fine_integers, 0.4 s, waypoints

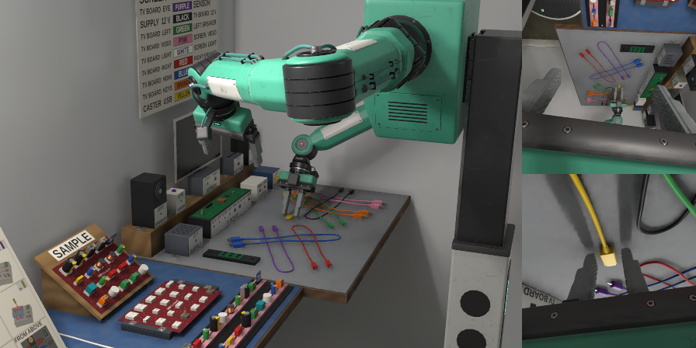R 477 -381 21, 3 50 -87, -100 7 0, 30. L 377 307 389, 3 -51 -86, 99 -11 9, 110. Base. Camera -227 1705 803, 34 -89 -29, -93 -36 1
47685,-38093,2107,-18556,19867,4980,2960,37676,30667,38945,20190,17705,-4563,11000,0,0,0

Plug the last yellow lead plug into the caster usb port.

47654,-37823,1987,-18553,19870,4975,0,37699,30645,38942,20187,17705,-4570,11000,-1,-1,1
